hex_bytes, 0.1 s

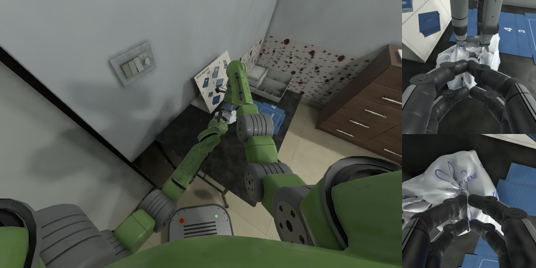R 161 602 577, 0 100 0, 36 0 93, 0, tips 18 -8 149, 18 6 147, -18 7 148, -18 -8 149. L 120 600 491, 35 50 80, 92 0 -40, 0, tips 18 2 147, 18 -7 148, -18 -6 145, -18 9 145. Base. Head -7 56. Camera 1425, 0 83 56, 100 0 0

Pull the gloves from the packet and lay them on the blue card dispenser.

800800800800800800FFF8008008008008008008008008008008008007FA7FE7E7800800800FFF800800800800800800800800800800800800800800800800800
